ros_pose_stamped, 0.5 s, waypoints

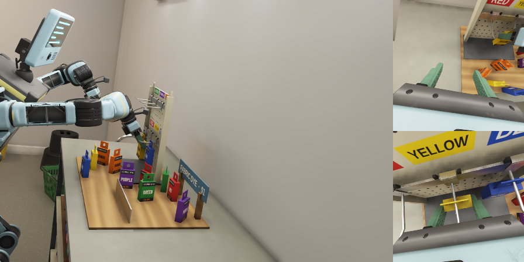R 643 25 982, 56 8 -82, 14 -99 0, 55. L 459 230 1069, 56 -5 -82, -7 -100 0, 72. Base. Camera 438 -1658 1420, 25 95 -19, 96 -22 17
right_pose: {position: {x: 0.6426, y: 0.0253, z: 0.9824}, orientation: {x: -0.952, y: -0.067, z: -0.297, w: 0.020}}
right_gripper: {position: 0.0549}
left_pose: {position: {x: 0.4587, y: 0.2303, z: 1.0687}, orientation: {x: 0.954, y: -0.035, z: 0.296, w: 0.013}}
left_gripper: {position: 0.0719}
base: {forward: 0.0000, left: 0.0000, turn_left: 0.000}

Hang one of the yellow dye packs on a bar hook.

right_pose: {position: {x: 0.6564, y: 0.0278, z: 0.9798}, orientation: {x: -0.952, y: -0.067, z: -0.298, w: 0.021}}
right_gripper: {position: 0.0521}
left_pose: {position: {x: 0.4589, y: 0.2303, z: 1.0686}, orientation: {x: 0.954, y: -0.035, z: 0.297, w: 0.014}}
